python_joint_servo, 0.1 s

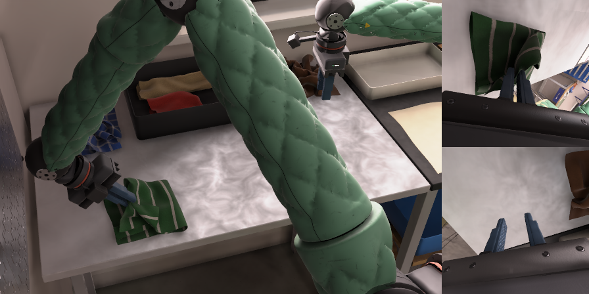R joints 101 12 -89 90 -79 93 -14, 746 166 143, 0 0 -100, 100 3 0, 33. L joints 147 24 129 110 42 72 -73, 501 645 56, 13 -64 -76, 16 -74 65, 7. Torso joints 550. Camera -356 519 943, 75 -7 -66, -9 -100 0
right.servo_j([1.765, 0.207, -1.557, 1.562, -1.385, 1.626, -0.243])
right.gripper.move(0.033)
left.servo_j([2.569, 0.410, 2.258, 1.912, 0.734, 1.255, -1.268])
left.gripper.move(0.007)
torso.move(0.550)

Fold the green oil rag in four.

left.servo_j([2.564, 0.414, 2.257, 1.909, 0.735, 1.247, -1.274])
left.gripper.move(0.005)
